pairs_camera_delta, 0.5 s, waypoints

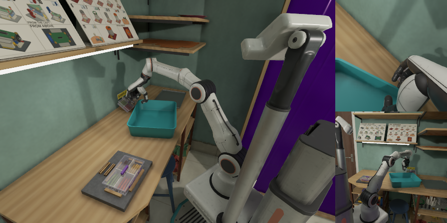R -208 -56 1131, 11 88 46, -98 1 20, 28, tips 24 32 156, 23 101 158, 9 62 105, -14 57 94, -30 56 85. Base. Camera 652, 4 -87 -49

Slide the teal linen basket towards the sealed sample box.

position x=+51 y=-11 z=-66 rotation rx=-0.2 ry=+0.0 rz=-0.4 grip=+2 thumb thumb_x=+0 thumb_y=-2 thumb_z=+0 index index_x=+0 index_y=+2 index_z=+1 middle middle_x=+0 middle_y=+0 middle_z=+0 ring ring_x=+0 ring_y=+0 ring_z=+0 little little_x=+0 little_y=+0 little_z=+0
